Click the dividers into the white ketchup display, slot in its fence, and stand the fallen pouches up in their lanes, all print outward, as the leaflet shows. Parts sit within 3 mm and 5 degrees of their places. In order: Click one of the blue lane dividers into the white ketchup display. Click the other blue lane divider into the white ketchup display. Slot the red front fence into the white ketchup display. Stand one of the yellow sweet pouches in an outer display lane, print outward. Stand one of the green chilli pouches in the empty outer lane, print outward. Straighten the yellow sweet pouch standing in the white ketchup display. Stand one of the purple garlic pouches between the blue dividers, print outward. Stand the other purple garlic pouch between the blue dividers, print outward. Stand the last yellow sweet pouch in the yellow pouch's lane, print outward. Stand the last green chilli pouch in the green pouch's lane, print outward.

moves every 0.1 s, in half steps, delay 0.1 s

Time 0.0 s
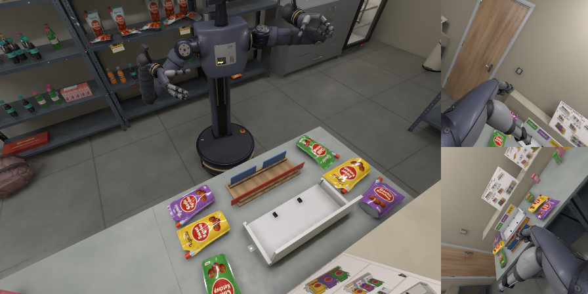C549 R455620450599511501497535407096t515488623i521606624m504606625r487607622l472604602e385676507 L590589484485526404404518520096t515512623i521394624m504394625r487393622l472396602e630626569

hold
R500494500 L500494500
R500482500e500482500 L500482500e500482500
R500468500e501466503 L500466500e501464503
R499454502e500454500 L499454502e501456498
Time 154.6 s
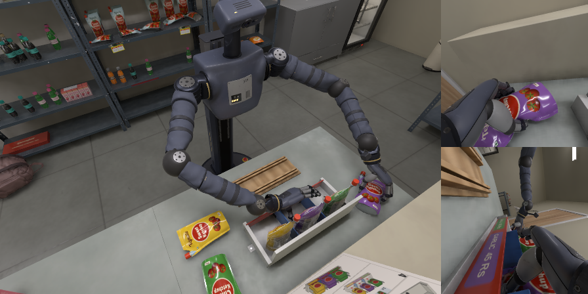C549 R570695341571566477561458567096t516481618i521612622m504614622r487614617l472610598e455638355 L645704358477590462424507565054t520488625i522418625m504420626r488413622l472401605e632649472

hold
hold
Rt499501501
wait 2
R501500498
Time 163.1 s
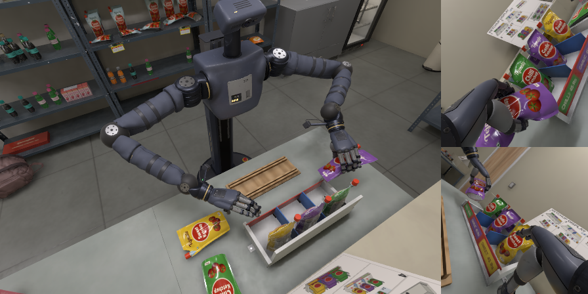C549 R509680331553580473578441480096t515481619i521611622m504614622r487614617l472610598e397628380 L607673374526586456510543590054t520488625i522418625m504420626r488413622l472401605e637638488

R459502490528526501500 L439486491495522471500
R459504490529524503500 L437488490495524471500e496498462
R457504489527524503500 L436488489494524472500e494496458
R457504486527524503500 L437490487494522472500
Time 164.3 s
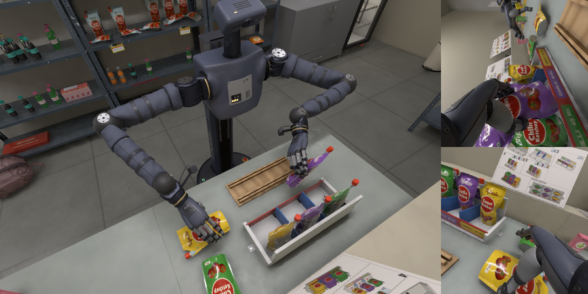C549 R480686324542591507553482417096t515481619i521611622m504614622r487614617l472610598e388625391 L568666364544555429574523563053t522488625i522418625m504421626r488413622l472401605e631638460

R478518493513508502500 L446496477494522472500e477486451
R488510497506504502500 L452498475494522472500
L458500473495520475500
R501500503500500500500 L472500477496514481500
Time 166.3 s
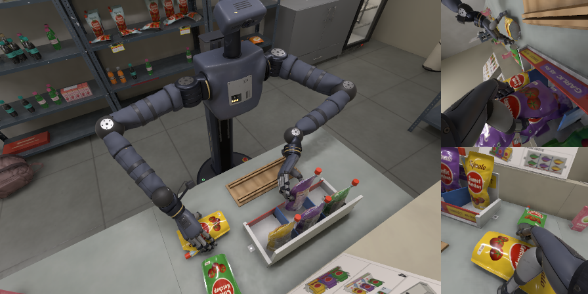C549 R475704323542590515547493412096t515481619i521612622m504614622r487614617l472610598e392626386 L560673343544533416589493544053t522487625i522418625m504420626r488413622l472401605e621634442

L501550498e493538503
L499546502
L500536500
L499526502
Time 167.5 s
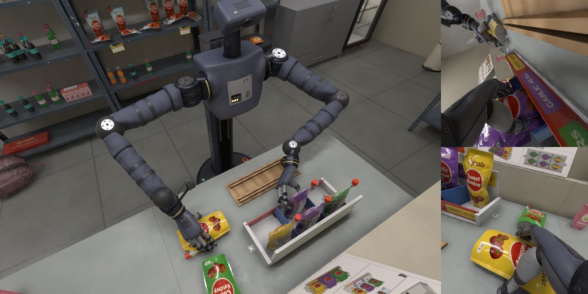C549 R475704323542590515546493412096t514480619i521608623m504609623r487610619l472608600e392626386 L560687341544533416589493544053t522487625i522418625m504420626r488413622l472401605e619646443

Rt503516505m500485501r500485503l501493504
Rt503519504i500491502m500486500r500487501l501496502
Rt503518503i500491502m500487501r500486501
Rt503519502i500491502m500488501r500485501
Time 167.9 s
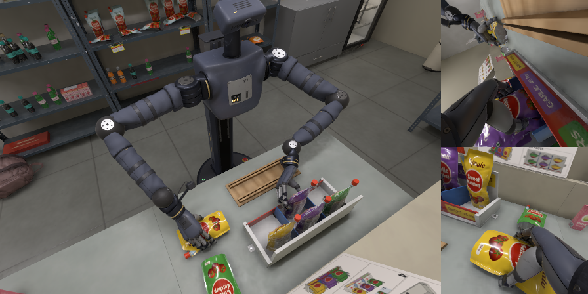C549 R475704323542590514546492412083t517497625i522599626m504590625r488594622l472599605e392626386 L560687341544533416589493544053t521487625i522418625m504420626r488413622l472401605e619646443

Rt502518500i500491501m500489500r500485500
Rt502518500i500494501r499485500
Rt502516499i499496500r499487499
Ri499495500r498490498
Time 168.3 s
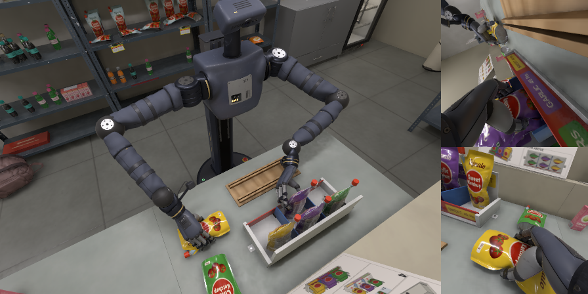C549 R475704323542590514547492412063t519509626i522592627m503581625r488585623l472599605e392626386 L560687342544533416589493544053t521487625i521418625m504420626r488413622l472401605e619646443

Rt501511499i500495500r498494498
Ri500494500m501497500r499498498
Rt496498499i500498498m501505500r501509500l500494503
Rt493481499i499508498m501520500r501516501l500499500
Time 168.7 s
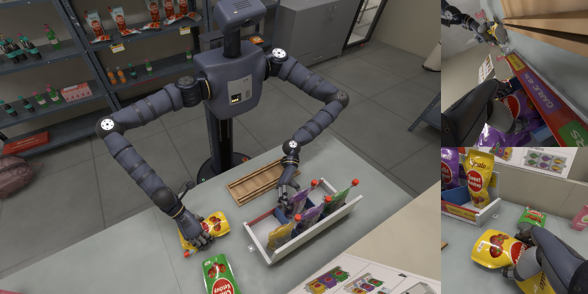C549 R475704323542590514547492412058t520512625i521590627m503581625r487582620l472599605e392626386 L560687342544533416589493544053t521487625i521418625m504420626r488413622l472401605e619646443

Rt493471495i499516497m501531498r501529500l500506497
Rt495467490i499527492m501534493r501534493l501514491
Rt497475488i500521492m500517494l500515490
Rt501493496i500508496m500504497r500506496l500508494
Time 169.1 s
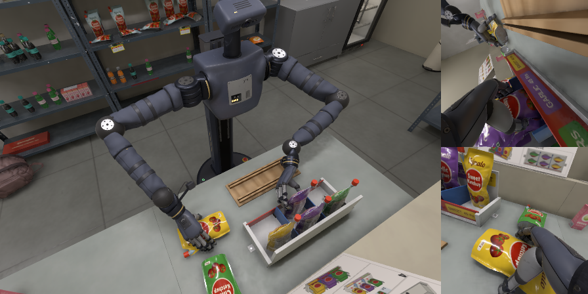C549 R475705323542590515546493412096t513479619i520612621m505615622r488616618l473605602e392626386 L560687341544533416589493544053t521487625i521418625m504420626r488413622l472401605e619646443

Rt504504502i501498501r499496501l499504497
Rt502507504r499494502l499504497
Rt501504502l499504498
R500496500t502502501i500499500
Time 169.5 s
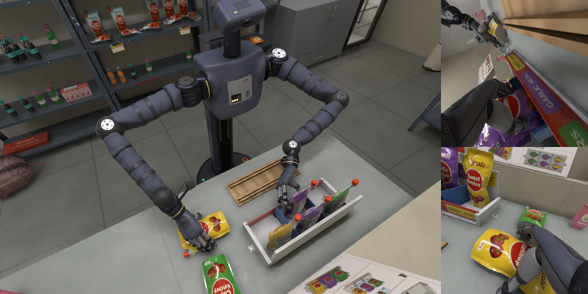C549 R475704323542590515546493412096t516479619i521614620m504614621r488615617l473609599e392626386 L560687341544533416589493544053t521487625i521418625m504420626r488413622l472401605e619646443

R502484501t500501500
R502470501
R500456500
R500450500
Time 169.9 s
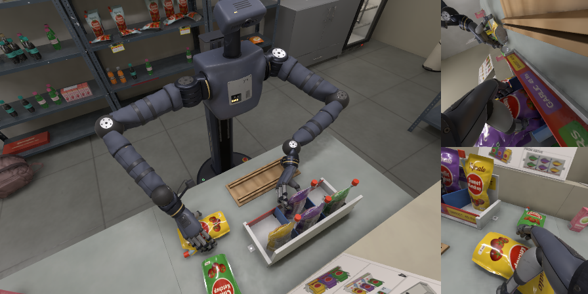C549 R475700323542590515546493412096t516480619i521613620m504614621r488615617l472611597e391625387 L560687341544533416589493544053t521487625i521418625m504420626r488413622l472401605e619646443

R499458502
R502470501
R500484500
hold
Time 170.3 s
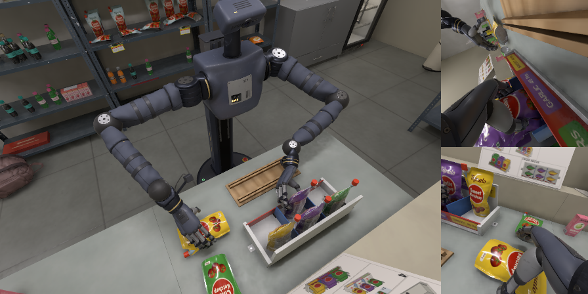C549 R475692323542590514546492412096t516480619i521613620m504614621r488615617l472611597e389625390 L560687342544533416589493544053t521487625i521418625m504420626r488413622l472401605e619646443

hold
hold
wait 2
R501516503500504500500
R501536503500508500500
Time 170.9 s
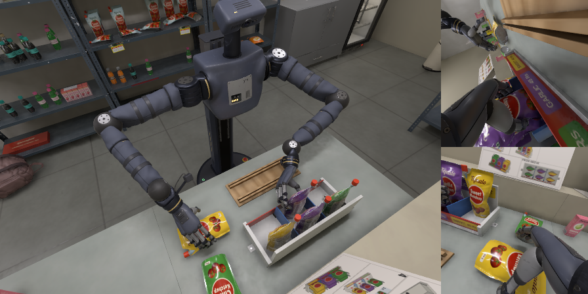C549 R475692323542590514546492412096t516480619i521613620m504614621r488615617l472611597e389625390 L560687341544533416589493544053t521487625i521418625m504420626r488413622l472401605e619646443

R501546503500506500500
R500546500
R498538499
R500526500
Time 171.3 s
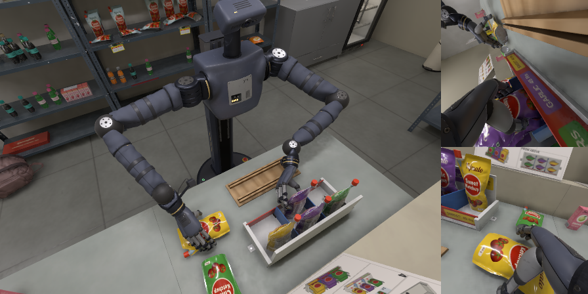C549 R475702323543590513543493410096t516480619i521613620m504614621r488615617l472611597e391625388 L560687341544533416589493544053t521487625i521418625m504420626r488413622l472401605e619646443

R499512502
hold
R500500500
R500500500
Rt499497499i500494503m500492504r500493504l499495504
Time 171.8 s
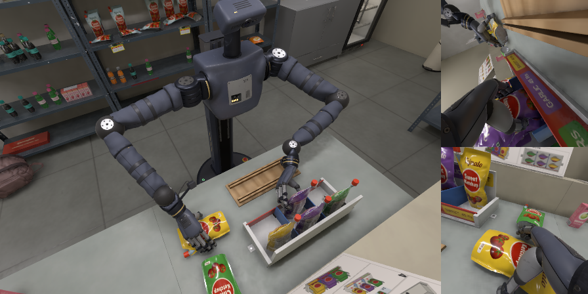C549 R475704324543590513543493410096t516480619i521613620m504614621r488615617l472611597e392626386 L560687341544533416589493544053t521487625i521418625m504420626r488413622l472401605e619646443

Rt500507504i500485505m499485503r499485504l498495504
Rt501513505i501485504m499485502r499485504
Rt502515505i500485503m499485501r500485503l501493504
Rt503520504i500485502m500487501r501487501l502492504
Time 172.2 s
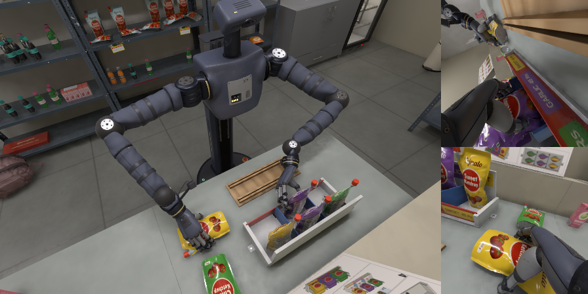C549 R475704324543590513543493410096t516488623i522599624m504599624r487600621l470606601e392626386 L560687341544533416589493544053t521487625i521418625m504420626r488413622l472401605e619646443

Rt502517503i499485501m500489501r501485501
Rt502517502i499486501m500489501r500485500l501497502
Rt502516501i499489500m500489501r500485500l500497502
Rt502515499m500491500r499486499l500498501
